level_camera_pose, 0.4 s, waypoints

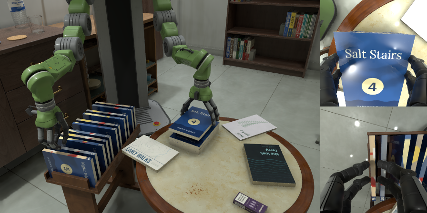R -395 567 768, 0 100 1, 30 -1 95, 14, tips 18 -15 146, 18 15 147, -18 15 147, -18 -16 147. L 151 602 980, -1 100 1, 84 1 -54, 126, tips 19 74 146, 18 -74 145, -18 -75 145, -18 74 146. Base. Camera 1150, -2 49 87, 100 4 0
R401642442500600501530499595014t500500500i500500500m500500500r500500500 L538650495499600501584501446126t500500500i500500500m500500500r500500500 B500500500

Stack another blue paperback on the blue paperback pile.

R401643441500600500530500595015t500501500 L538651495500600500584500446117t500472506i500541507m500536506r500459506
